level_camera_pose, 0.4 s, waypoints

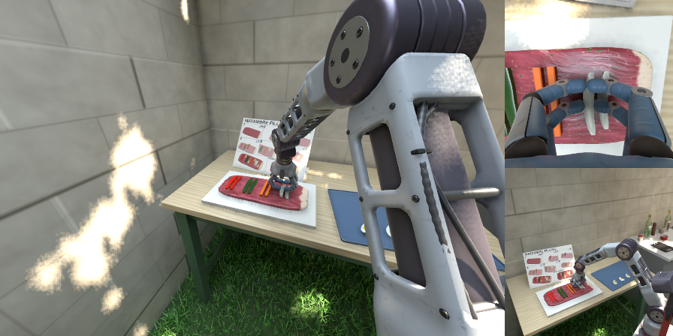R 135 411 618, 9 96 26, 95 0 -32, 0, tips 18 -10 128, 18 5 127, -18 14 131, -18 -14 131. Base. Camera 460, 0 46 89, 100 0 0
R534603404509596526595500468000t500500500i500500500m500500500r500500500 B500500500

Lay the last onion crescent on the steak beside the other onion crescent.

R534603405509596526595500468012t500494502i500510503m500501499r500499499
